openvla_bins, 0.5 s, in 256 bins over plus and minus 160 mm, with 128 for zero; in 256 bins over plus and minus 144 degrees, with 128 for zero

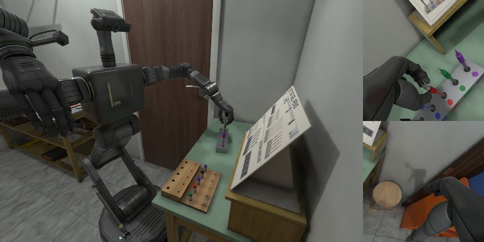R -274 1 376, 2 91 42, 80 24 -56, 96, tips 15 -12 123, 21 106 124, 4 106 125, -13 107 122, -28 104 102. L 267 9 1035, 5 91 40, -82 -19 53, 16, tips 15 -32 124, 24 -62 126, 7 -63 125, -10 -40 66, -22 -39 59. Base. Camera 589, -2 -91 -42

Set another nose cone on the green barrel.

128 128 128 128 128 128 255 128 128 128 128 128 128 128 128 128 128 128 128 128 128 128 128 108 118 128 128 128 42 128 128 128 128 128 128 128 128 128 128 128 128 128 128 128 128 128 128
